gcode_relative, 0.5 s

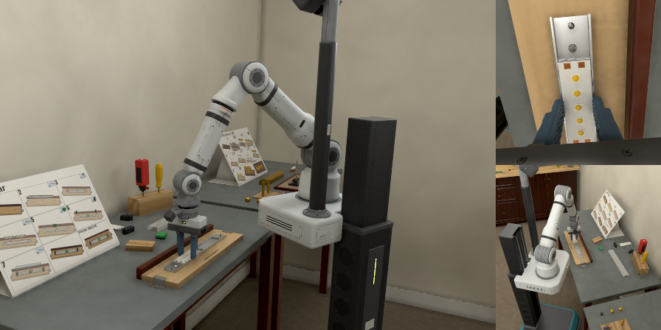R 118 503 40, 1 -1 -100, 87 49 0, 33. Base. Camera -1021 1172 587, 77 -60 -20, -61 -79 3

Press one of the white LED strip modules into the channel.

G91 G1 X0.1 Y0.0 Z7.4 A0.0 B0.5 C0.0 S42.7
